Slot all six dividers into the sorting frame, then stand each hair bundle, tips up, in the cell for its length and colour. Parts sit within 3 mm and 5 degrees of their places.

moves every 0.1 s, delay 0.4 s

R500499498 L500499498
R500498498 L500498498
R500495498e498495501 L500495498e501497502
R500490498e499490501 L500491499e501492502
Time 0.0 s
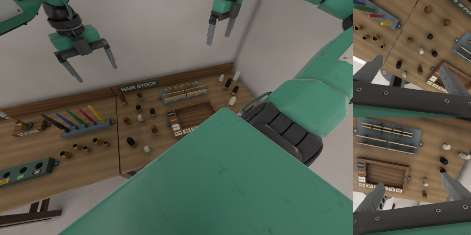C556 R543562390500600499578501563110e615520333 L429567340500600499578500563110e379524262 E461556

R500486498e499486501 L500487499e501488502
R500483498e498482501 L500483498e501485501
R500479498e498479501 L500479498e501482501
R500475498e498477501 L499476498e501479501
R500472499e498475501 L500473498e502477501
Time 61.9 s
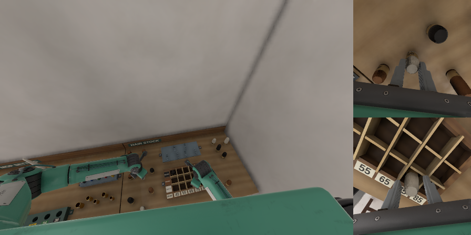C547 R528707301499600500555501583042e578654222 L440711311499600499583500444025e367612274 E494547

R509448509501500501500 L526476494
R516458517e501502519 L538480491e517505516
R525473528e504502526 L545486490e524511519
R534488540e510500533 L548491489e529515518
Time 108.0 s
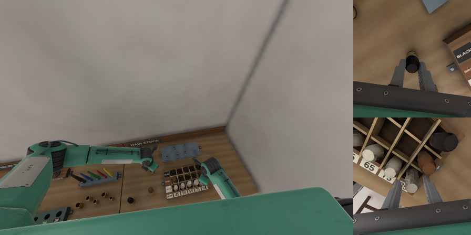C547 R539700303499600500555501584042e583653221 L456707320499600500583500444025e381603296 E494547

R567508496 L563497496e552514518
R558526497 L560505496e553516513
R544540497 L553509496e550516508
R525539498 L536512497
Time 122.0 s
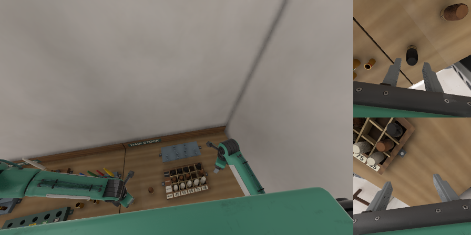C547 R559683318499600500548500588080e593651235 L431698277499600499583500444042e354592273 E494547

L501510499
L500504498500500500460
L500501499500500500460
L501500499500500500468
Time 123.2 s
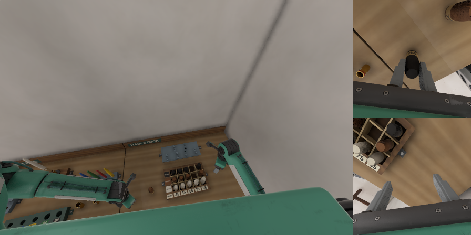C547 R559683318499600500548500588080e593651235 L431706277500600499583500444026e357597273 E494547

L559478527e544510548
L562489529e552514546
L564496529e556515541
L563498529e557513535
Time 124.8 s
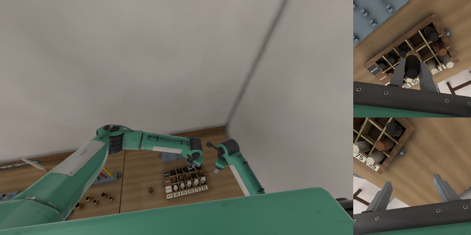C547 R559683318499600500548500588080e592651234 L521687320498600499583501444026e431603314 E494547

L498500499
hold
hold
hold
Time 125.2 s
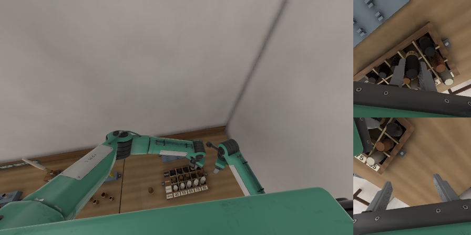C547 R559683318499600500548500588080e593651234 L525696322499600500583501444026e438609311 E494547

L498499499
hold
L498499499
hold
hold
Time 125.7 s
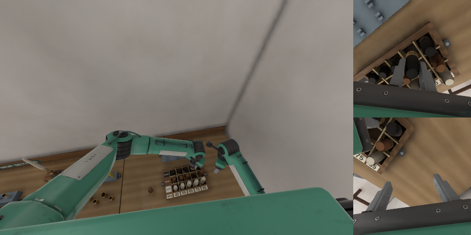C547 R559683318499600500548500588080e593651234 L524696322499600500583501444026e438609311 E494547

hold
L499512499
L499524499
L499526499
L500519499501500499500
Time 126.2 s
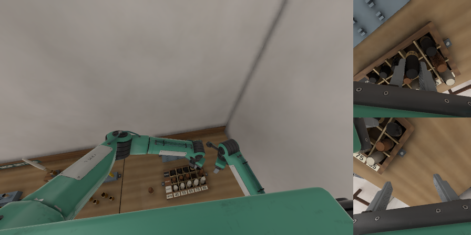C547 R559683318499600500548500588080e593651234 L524696322499600500583501444026e438609311 E494547

L499511499
L499504499500500500516e503499500
hold
hold
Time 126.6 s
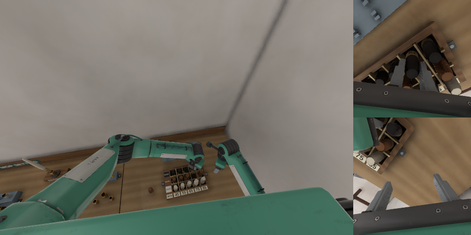C547 R559683318499600500548500588080e593651234 L524704322499600499583501444026e440613308 E494547

hold
L499498499
L498489499
L497478498
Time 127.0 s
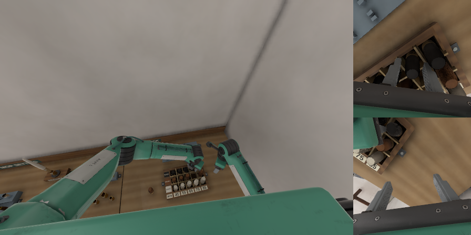C547 R559683318499600500548500588080e593651234 L524708322499600500583501444042e441614308 E494547

L491462495
L482451490e471476515
L466457483e458477512
L452470476500500500500e448484504
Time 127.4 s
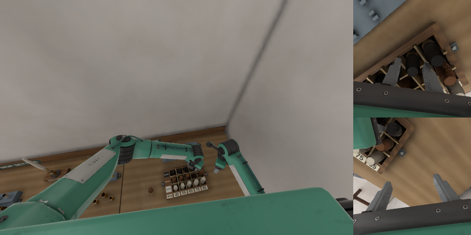C547 R559683318499600500548500588080e593651234 L523705322499600500583501444042e440613308 E494547

L443484471e443490496
L441495469e443493490
L440500469e444494485
L440502469e444494481
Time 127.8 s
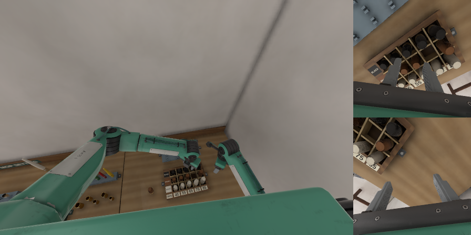C547 R558683318499600500548501588080e592651234 L516688318499600500583501444042e427604313 E494547

L440505469e445494477
L441509470e447495473
L446517473e454498471
L453526476e464502472
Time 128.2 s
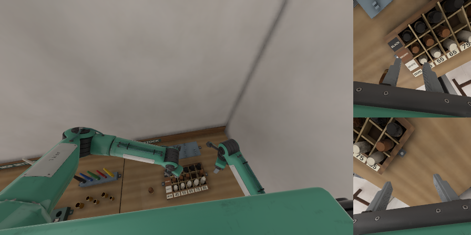C547 R559683318499600500548500588080e593651234 L488685305500600500583500444042e403601310 E494547

L471527484e480505481
L487521493
L497512498
hold
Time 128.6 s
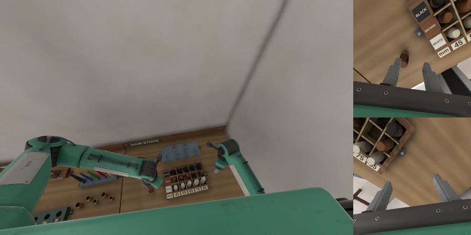C547 R559683318499600500548500588080e593651234 L464691293500600500583500444042e381599298 E494547

L500500499
hold
L500501498
L500512499
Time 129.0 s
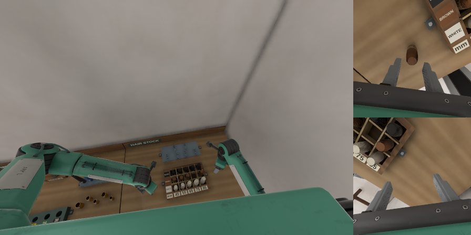C547 R559683318499600500548500588080e593651235 L458698290500600500583500444042e375602292 E494547

L500523500
L500523499
L500517499
L500510499
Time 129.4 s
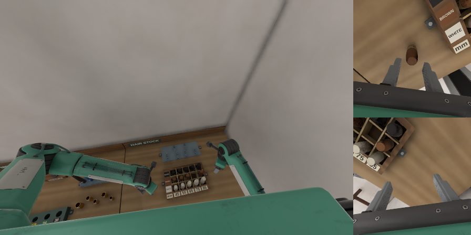C547 R559683318499600500548500588080e593651235 L458699290499600500583500444042e376602292 E494547

L500505499500500500460
L500501499500500500460
L500499499500500500466
hold
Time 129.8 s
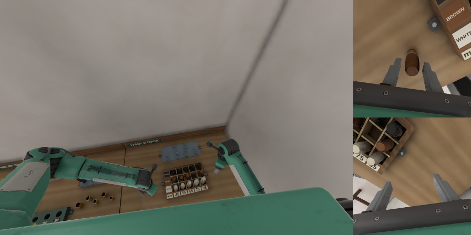C547 R559683318499600500548500588080e593651234 L458708290499600499583500444042e378607291 E494547

L500497499
L500488499e498492504
L502476500e496487506
L509458503e497481511
L519444505e503478517
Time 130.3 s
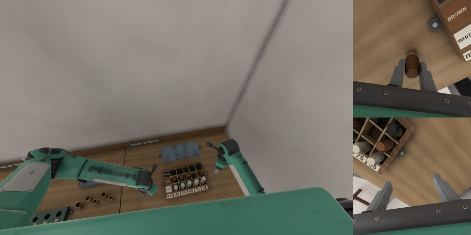C547 R559683318499600500548500588080e593651235 L458709290499600499583500444026e378607291 E494547

L534445510e519483526
L549455514e536492531
L559469518e550498533
L564482520e558503529
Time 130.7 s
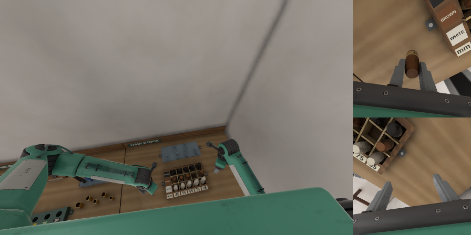C547 R559683318499600500548500588080e593651235 L460699290500600500583500444026e377602293 E494547

L567491520e562507524
L567497519e563508518
L567502519e563509512
L564508519e561510506
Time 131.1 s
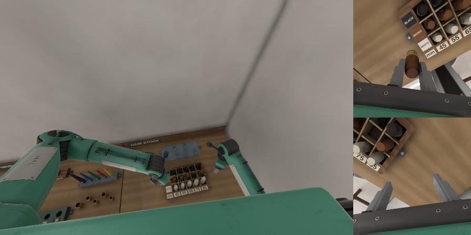C547 R559683318499600500548500588080e593651235 L479680297499600499583501444026e391598306 E494547

L553525516e553516498
L538541512e542521491
L520541506e525520489
L505530502e511514491
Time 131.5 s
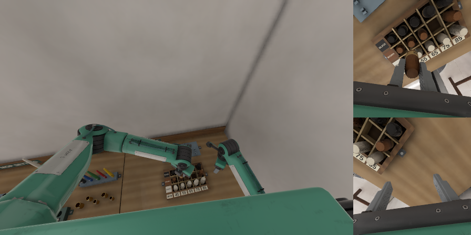C547 R559684318499600500548500588080e593651234 L508678305499600499583501444026e419601314 E494547

L498516500
L498505500
hold
hold
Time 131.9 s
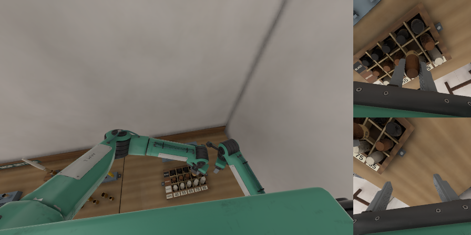C547 R558683318499600500548500588080e592651234 L526692311499600499583501444026e437608311 E494547

L499513499
L498526499
L498526498
L499519499
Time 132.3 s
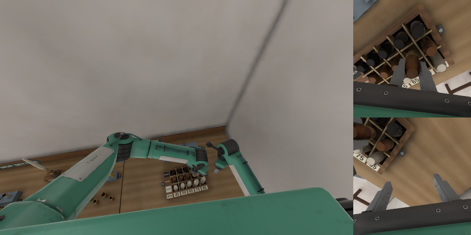C547 R559683318499600500548500588080e593651234 L526696311499600500583501444026e439611310 E494547

L499511499
L499504499501500500516
hold
hold
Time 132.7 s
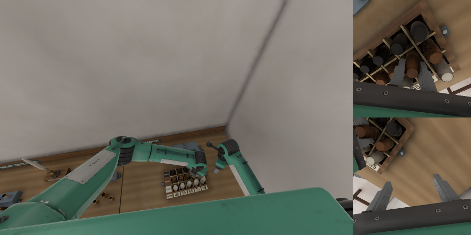C547 R559683318499600500548500588080e593651234 L526704311499600499583501444026e440615307 E494547

L499499499
L499497499
L499488499
L498476499e494488509
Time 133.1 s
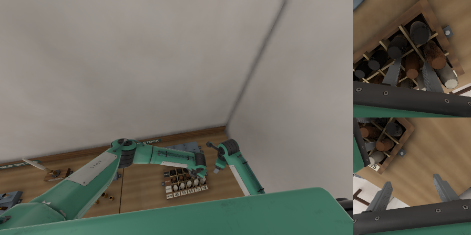C547 R559683318499600500548500588080e593651234 L526708311499600500583501444042e441616306 E494547

L494459498500501500500e487479515
L488447497e480474517
L476456494500501500500e471478513
L464473491500502500538e462484507
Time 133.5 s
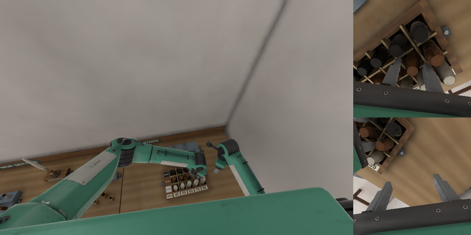C547 R559683318499600500548500588080e593651234 L526705311499600500583501444042e440616306 E494547

L448487488499502500500e450489500
L437496487499502500500e440490494
L432500486500502500500e437489490
L432500485500502500500e438487486
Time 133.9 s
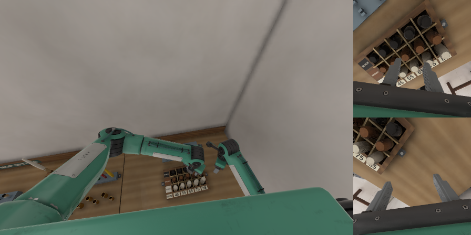C547 R558683318499600500548500588080e592651234 L518686310499600501582501443042e431606313 E494547

L432500485500502500500
L433499485500502501500
L434500485500502501500e442482473
L439500486e448481471
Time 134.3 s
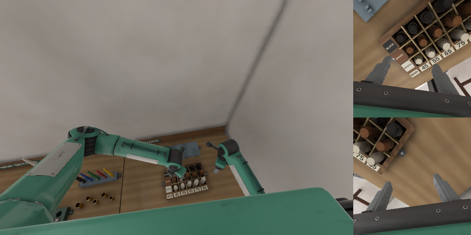C547 R559684318499600500548500588080e593651234 L495685305500600500580500440080e407601311 E494547

L452499490500501500500e460484474
L469499493e475489482
L486500496
hold
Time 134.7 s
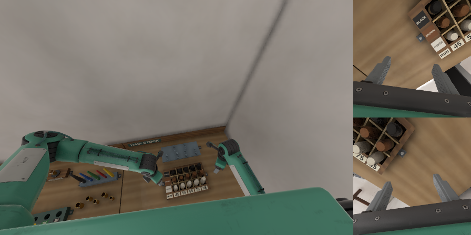C547 R559683318499600500548500588080e593651234 L463684298500600500578501438080e381594301 E494547

hold
hold
hold
hold
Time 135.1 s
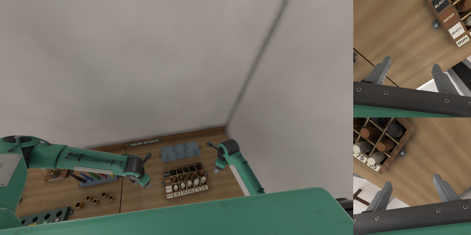C547 R559683318499600500548500588080e593651235 L452684296500600500578500437080e368590292 E494547

hold
L501500499
hold
hold
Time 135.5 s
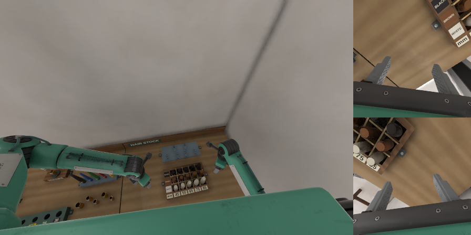C547 R559683318499600500548500588080e593651235 L452684296500600500578500437080e368590292 E494547

hold
hold
hold
hold
hold
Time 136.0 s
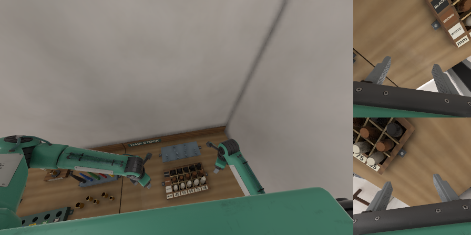C547 R559683318499600500548500588080e593651234 L452685296500600500578500437080e368590292 E494547

hold
hold
hold
hold
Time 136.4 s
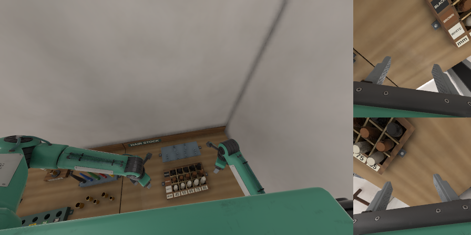C547 R559683318499600500548500588080e593651235 L452685296500600500578500437080e368590292 E494547

hold
hold
hold
hold
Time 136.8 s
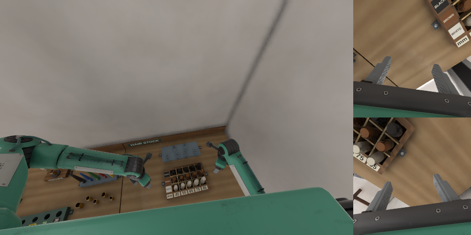C547 R559683318499600500548500588080e593651234 L452685296500600500578500437080e368590292 E494547

done
